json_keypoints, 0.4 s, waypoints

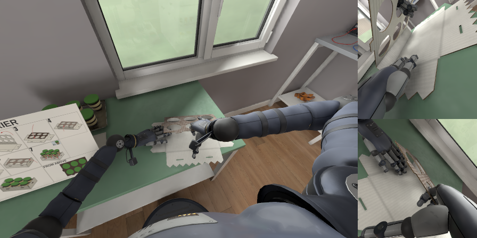R 388 -173 827, -4 -6 -100, 96 28 -6, 88, tips 81 -14 103, 17 79 119, 4 99 125, -12 88 120, -40 124 84. L 474 23 702, 10 -23 -97, -34 91 -25, 30, tips 56 -104 74, 26 -143 97, 4 -153 102, -18 -145 97, -39 -123 85. Head -14 53. Camera 120 -17 1365, 59 -15 -79, -24 -97 0
{"right": {"points": [393.0, -165.4, 946.7, 336.3, -188.2, 830.2, 439.9, -158.1, 824.0], "thumb": [80.7, -13.7, 102.8], "index": [16.6, 79.1, 118.9], "middle": [4.2, 99.4, 125.4], "ring": [-12.1, 87.8, 119.6], "little": [-40.1, 124.5, 83.6]}, "left": {"points": [461.6, 50.8, 818.5, 465.3, 45.3, 696.2, 482.2, 0.3, 708.8], "thumb": [55.9, -103.9, 74.4], "index": [26.4, -143.5, 96.5], "middle": [4.4, -153.5, 101.9], "ring": [-18.1, -144.9, 97.0], "little": [-39.5, -123.0, 84.8]}, "head": [-0.242, 0.919]}

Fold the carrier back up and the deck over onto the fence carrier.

{"right": {"points": [373.2, -167.9, 890.8, 321.9, -191.3, 770.0, 433.3, -159.0, 772.1], "thumb": [80.6, -13.8, 102.9], "index": [25.7, 96.3, 120.5], "middle": [4.3, 99.6, 125.6], "ring": [-12.2, 93.4, 121.3], "little": [-40.0, 125.1, 82.4]}, "left": {"points": [464.1, 47.1, 808.5, 465.9, 41.8, 687.4, 478.1, 9.6, 694.1], "thumb": [55.3, -103.4, 75.1], "index": [27.5, -143.5, 97.5], "middle": [3.2, -133.5, 118.9], "ring": [-18.2, -144.9, 97.1]}}
